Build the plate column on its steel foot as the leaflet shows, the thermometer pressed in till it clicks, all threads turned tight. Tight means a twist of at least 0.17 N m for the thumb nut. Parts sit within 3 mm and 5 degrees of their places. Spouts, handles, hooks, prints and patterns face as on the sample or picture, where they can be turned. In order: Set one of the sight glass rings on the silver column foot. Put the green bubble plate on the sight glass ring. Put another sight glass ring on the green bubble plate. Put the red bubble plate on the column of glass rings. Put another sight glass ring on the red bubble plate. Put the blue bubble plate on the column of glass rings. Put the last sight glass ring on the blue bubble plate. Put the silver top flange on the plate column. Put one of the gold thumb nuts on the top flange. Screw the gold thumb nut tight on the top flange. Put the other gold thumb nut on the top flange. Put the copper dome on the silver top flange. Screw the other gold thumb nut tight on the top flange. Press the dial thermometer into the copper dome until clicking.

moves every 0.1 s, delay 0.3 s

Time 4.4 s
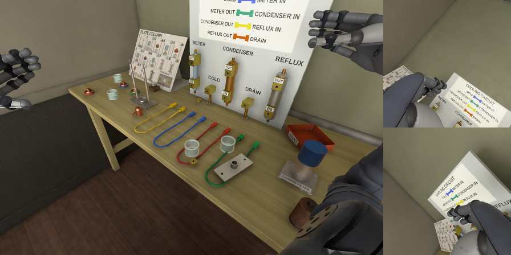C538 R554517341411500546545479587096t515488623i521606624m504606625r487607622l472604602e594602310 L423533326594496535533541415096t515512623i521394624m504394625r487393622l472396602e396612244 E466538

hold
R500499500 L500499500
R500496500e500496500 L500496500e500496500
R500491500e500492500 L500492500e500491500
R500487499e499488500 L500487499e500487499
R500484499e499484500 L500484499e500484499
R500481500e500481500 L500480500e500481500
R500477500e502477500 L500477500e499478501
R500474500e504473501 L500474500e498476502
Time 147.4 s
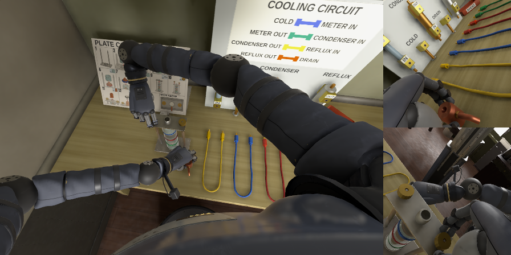C560 R460637339500600500529500404025t516526625i524566626m506567626r490540566l479539559e516574325 L492681311518597516427524436025t515473624i524433625m506433625r490457556l478458551e395607266 E485560

Rt501522492i498488495m499491495r500500497
Rr500500497l501500497
R500499499500504499500t502523492i498487496m500490496r500500497
R500499499501522500500r500500497l501501498
R500499500501542500500t502523491r500500497l500500498e537506513
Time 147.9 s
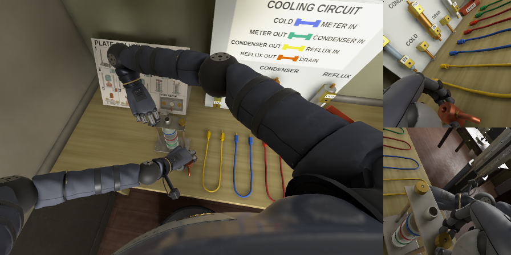C560 R460637339500600500549500413019t516530624i524564625m506563625r490541564l479539558e511573323 L492681311518597516427524436025t515473624i524433625m506433625r490457556l478458551e395607266 E485560

R501499500500552501500t503527490i497485495m500488495r500500497l500500498
R500500499499553501500t503530488i497483494m500486494l500500498
R500499499499553501500t505533485i497482493m499484492r500501497l500501498
R499499500500553500500t505532486m499485493l500501498
R499499500500553500500t506531487i497484494e554505502
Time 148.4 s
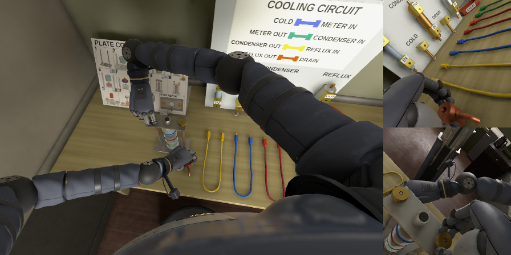C560 R460637339500600501498501400019t514530624i524564625m506564625r490540560l479540554e524576328 L492681311518597516427524436025t515473624i524433625m506433625r490457556l478458551e395607266 E485560

R499499500500553501500t506530487m500486494r500501499l500501499
R499499500500549501500
R499499500500545501500t506528489i497485495r500501499l500501499
R498499499500543501500m499487494r499501499e522509493
R498499499499543501500t507527489i498486495r499501499e513530485
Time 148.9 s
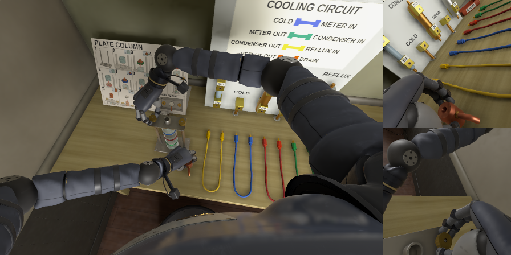C560 R460637339501600500416501446018t513530624i524563625m506564625r490541557l478541552e553581330 L492681311518597516427524436025t515473624i524433625m506433625r490457556l478458551e395607266 E485560

R498499500499544500500m499488495e504545478
R499499500500548500500t511527490i498488496r500501500e492549474
R499499500500552500500t512526490
R498499500500554500500t513526490
R498499500501551499500
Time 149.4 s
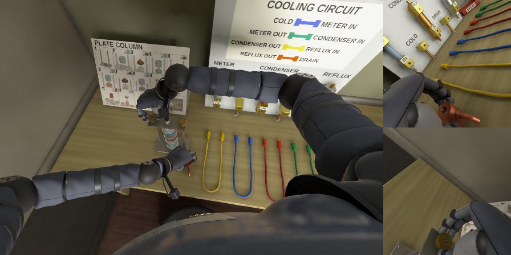C560 R460637338500600499403500524018t510530624i525562625m507563625r490543556l478542551e563591324 L492681311518597516427524436025t515473624i524433625m506433625r490457556l478458551e395607266 E485560

R498498500501532499500t514525491m499489496
R499499501500513499500
hold
Rt514525491m499488495
R500499501500500499500t511519494i498492497m499491496
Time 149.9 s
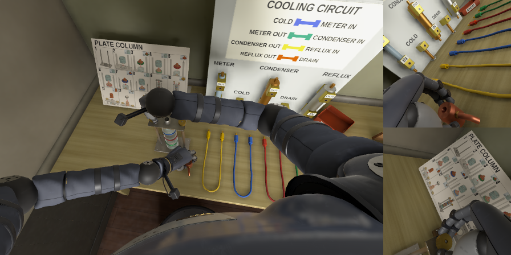C560 R460637339499600500454499589018t511530624i525561625m507564625r490543556l478542551e552606315 L492681311518597516427525436025t515473624i524433625m506433625r490457556l478458551e395607266 E485560

Rt503507499i499497499m500497499
R499500501500500499500t498499500i500501500m500501500
R500500501500499499500t499498500i500502500m500502500
R500500500500498499500t500498499i500504500m500504500
R500500500500493500500t500498499i500504500m500505500
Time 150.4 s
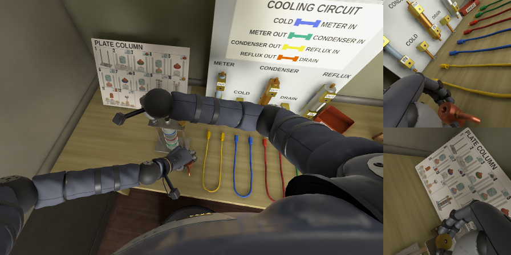C560 R460637338499600500455499589019t513529624i525562625m506564625r490543556l478542551e551606315 L492681311518597516427524436025t515473624i524433625m506433625r490457556l478458551e395607266 E485560

R500501499500486500500t502497500i500504500r500498502l500499502
R501501500500476499500t503496500i499505500m500503500r500497504l500499503
R501500499499468499500t503498500r500498507l501498506
R501500500499464500500l501499504
R500500500500464501500t501505500i500496500m500495499r500500506l501499505
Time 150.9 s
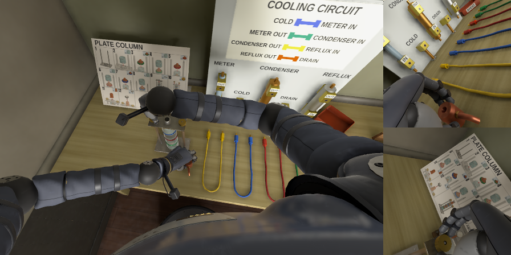C560 R460637339500600501445499584029t511524624i525567625m506569626r490543556l478542551e554605316 L492681311518597516427524436025t515473624i524433625m506433625r490457556l478458551e395607266 E485560

R500500500500464501500t501509501i500492501m500492500
R500500500500466500500t501508499i499497500m500496499r500500501
R500499500500479500500t502519494i498492497m500491496r500500497l500500498
Rt502530488i498487495m499487494
R499499501t502531487i499486495m499486494r500500497l501500497
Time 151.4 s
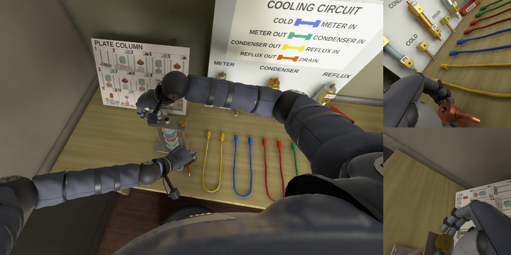C560 R460637339500600500406500534025t515526624i524566626m506566625r490540566l479539559e562597321 L492681311518597516427524436025t515473624i524433625m506433625r490457556l478458551e395607266 E485560

Rt501531487i498485495m499485494r500500497l501501498
Rt501531487i498485495l501501498
R499499501500502500500r500500497l500500498
R499499500500516500500l500500498
R499499500500531500500t500532486r500501497l500500498
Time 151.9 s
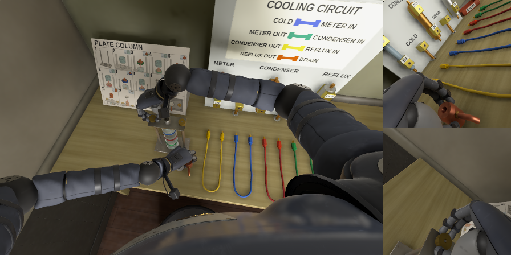C560 R460637339500600500401500516018t517530624i524563625m505563624r490540562l479540556e562594322 L492681311518597516427524436025t515473624i524433625m506433625r490457556l478458551e395607266 E485560

R499499501500538500500
R499499501500539500500r500501498l500501498
R499499502500540500500t508531487r500501498e480515492
R500499503500538500500i497489496m500483493
R501499503501524500500t514530487r500501499l500501499
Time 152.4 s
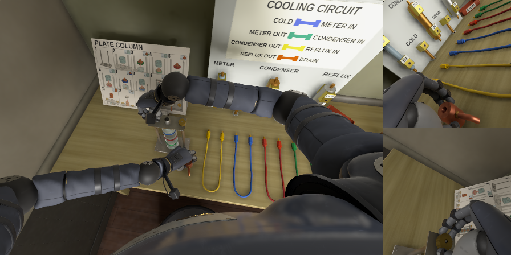C560 R460637338500600500413500550017t511530623i524562624m505563624r490541558l479540553e561599320 L492681311518597516427524436025t515473624i524433625m506433625r490457556l478458551e395607266 E485560

R501499503501510500500t515530488m500483493r499502499
Rt517529488i498491496
hold
Rt513522493i498493498m500488495
R501499502t504508498i499497499m500496498
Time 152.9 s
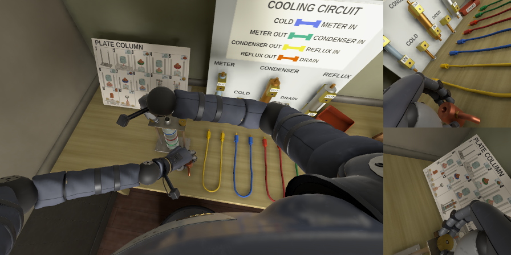C560 R460637338499600500447500585016t506531623i524560624m506565625r490542556l478542551e553605316 L492681311518597516427525436025t515473624i524433625m506433625r490457556l478458551e395607266 E485560

Rt499500500i499500500m499501500
R501499502500502499500t499498500i500502500m499502500
Rt500498500i500503500m499503500
R501498501t500497499i500503500m500504500
R501496500t505493500i500509500m500505500r500500503l501498503
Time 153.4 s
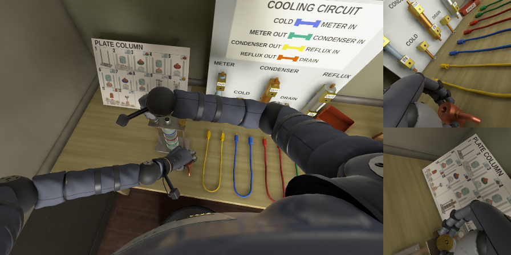C560 R460637338499600500447500585019t506529623i524561624m506565625r489543555l478542551e553605316 L492681311518597516427525436025t515473624i524433625m506433625r490457556l478458551e395607266 E485560

R500488499t507494501i500508501r500499504l500499503
R502481500t507497501r500498507l501498506
R510479505502497502500r500499504l500499504
R522481511505494503500
R536486517506493504500t501500500r500500502l500500502
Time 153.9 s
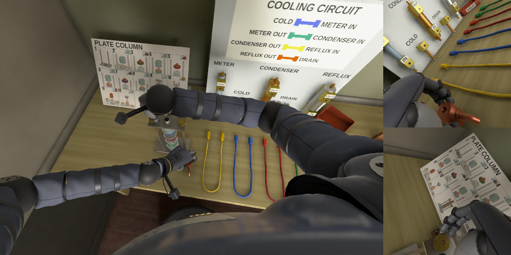C560 R460634339500600500449500586034t510522623i524570625m506571625r490543558l478541553e552604317 L492681311518597516427524436025t515473624i524433625m506433625r490457556l478458551e395607266 E485560

R546492521506493505500e558487495
R548505521505493504500r500500502l501500502
R546518519505493504500 L500497500
R542530516505493504500t501500501r500499501 L499485499
R540536512505493504500 L499471499e492482512
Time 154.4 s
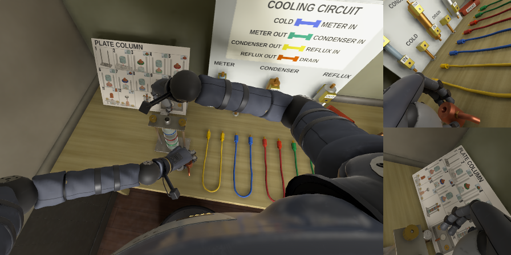C560 R474626346494599508441490580035t514522624i524572625m506572625r490542564l478539558e571599317 L492681311518597516427525436025t515473624i524433625m506433625r490457556l478458551e395607266 E485560

R538539509504494504500m501500500r500499501 L498458498499500501500
R537541508504494505500 L498450497
R536542507504494505500 L495448496499501501500
R535540505504494505500 L492448497499501501500
R529532503504493505500 L488448502499502501500e485456514
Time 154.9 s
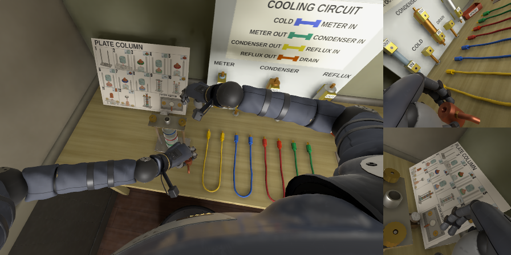C560 R497641354486598516432479570036t515521625i524572625m506572625r490541565l479539559e597595303 L492669310518597516427524436025t515473624i524433625m506433625r490457556l478458551e391600270 E485560

R522523502505493505500 L486449509499503501500e486449515
R512512501503496503500 L485453518499503501500e489445514
R503504500 L484457525499504501500
L482461531499505501500
R499499500500500500500 L481467535499505501500
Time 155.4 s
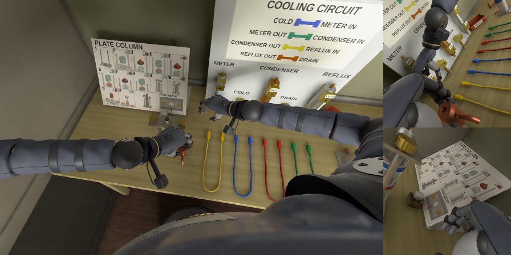C560 R514660357475594521427467559035t515522625i524572625m507572625r490540566l479539559e607592295 L486641311516598514425522438025t515473624i524433625m506433625r490457556l478458551e383579277 E485560

L482479538499506500500
L483492537499507500500
L487504529500507500500
L492511518500505500500
L497509507500503500500
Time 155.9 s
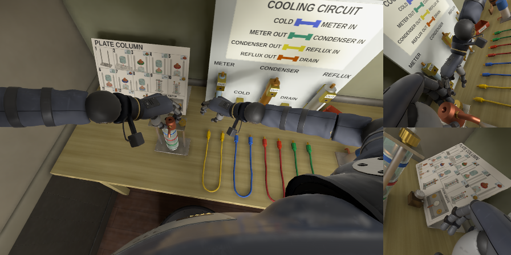C560 R515661357473594521426466558035t515522625i524572625m507572625r490540566l479539559e608592294 L477623328516598511419520445025t515473624i524433625m506433625r490457556l478458551e382547283 E485560

hold
hold
hold
hold
hold
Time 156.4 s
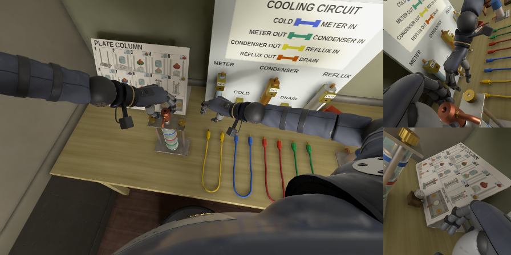C560 R514661357473594521426466558035t515522625i524572625m507572625r490540566l479539559e607592294 L473626336517598509414519452025t515473624i524433625m506433625r490457556l478458551e394531289 E485560

R501501500
L501499499
hold
hold
R500500500
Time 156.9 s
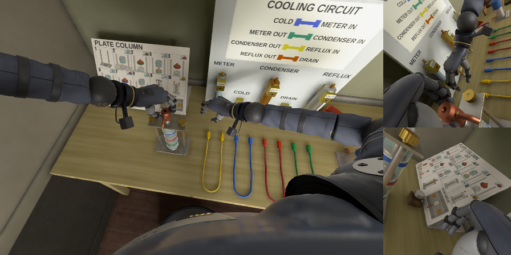C560 R515661357473594521426466558035t515522625i524572625m507572625r490540566l479539559e607592294 L473626336517598509414519452025t515473624i524433625m506433625r490457556l478458551e394531289 E485560

hold
L500503500
L500507501500500501500
L499510501
L499511500
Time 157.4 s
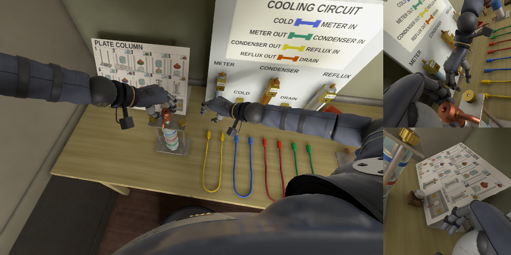C560 R515661357473594521426466558035t515522625i524572625m507572625r490540566l479539559e607592294 L474626336517598509415520452025t515473624i524433625m506433625r490457556l478458551e394531289 E485560

L499511500
L500510500
L500508500
hold
Lt500482495i499507499m500508497
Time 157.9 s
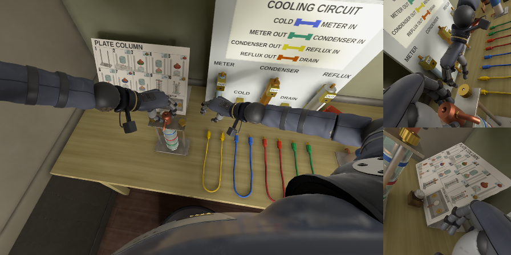C560 R515661357473594521426466558035t515522625i524572625m507572625r490540566l479539559e607592294 L473632336516598509414519452025t515473624i524433625m506433625r490457556l478458551e393537290 E485560

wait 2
Lt500491498i499504499m500504499
Lt501500500i500500499m500501500
Lt500501500i500498500m500499500
L500500500t500502500i500497500m500497500
L500498499t500503500i500496500m500496500
L500495499t500507500i500494500m500493500r500501502l500501501
L500487500m500495500r500503503l500500503
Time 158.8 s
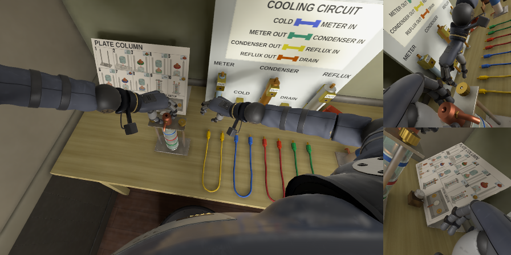C560 R515661357473594521426466558035t515522625i524572625m507572625r490540566l479539559e607592294 L473634336516598509414519452029t515475624i524431625m507431625r490457556l478458551e392540290 E485560

L500479499r500502506l500501504
L496479496500499500500r500501504l501503504
L490483492501498498500l501502505
L478488484501497497500i500499500r500500502
L466493477501495497500r500500502
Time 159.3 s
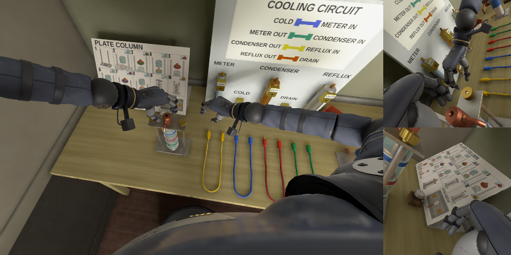C560 R515661357473594521426466558035t515522625i524572625m507572625r490540566l479539559e607592294 L473627336516598510414519452042t515482624i524425625m507425625r490460560l478459555e393534289 E485560

L460503473502495497500r500500502l500500501
L460515473502495497500r500500502
L465528477502495497500r500500502
L471537483501495498500r500500502l501500501
L476543487501495498500
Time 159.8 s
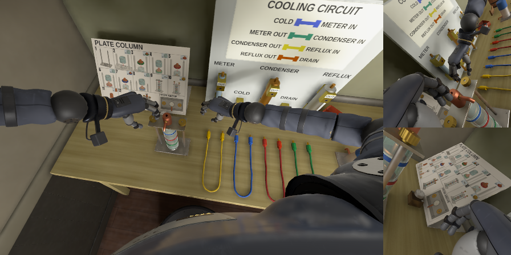C560 R515661357473594521426466558035t515522625i524572625m507572625r490540566l479539559e608592294 L458624326520597514420525446043t515482624i524424625m507425625r490460564l478461559e375538273 E485560

L479545490502495498500
L481547491502494498500
L483546492502494497500
L487539493502494497500
L492529496502494498500
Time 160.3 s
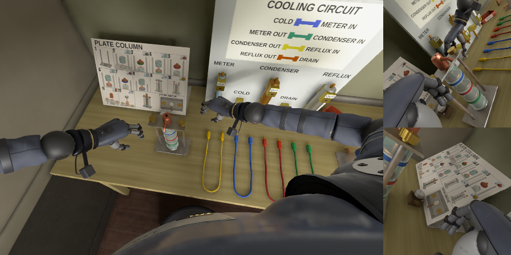C560 R515661357473594521426466558035t515522625i524572625m507572625r490540566l479539559e607592294 L443646318523595519426530439043t515482624i524424625m507425625r490460566l479461560e363561254 E485560

L496516498502496499500
L498505499501498500500
hold
hold
hold
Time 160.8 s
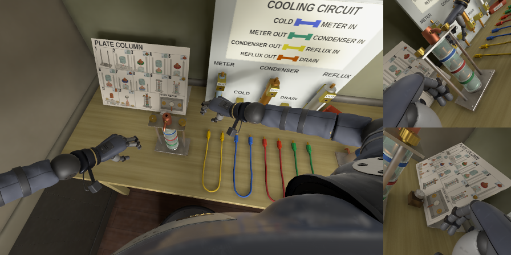C560 R515661357473594521426466558035t515522625i524572625m507572625r490540566l479539559e607592294 L438662316524594524433534434043t515482624i524424625m507425625r490460566l479461560e364580242 E485560

Re500494506
Re500489510
Re500488510
Re499490509
Re499490509
Re499490509
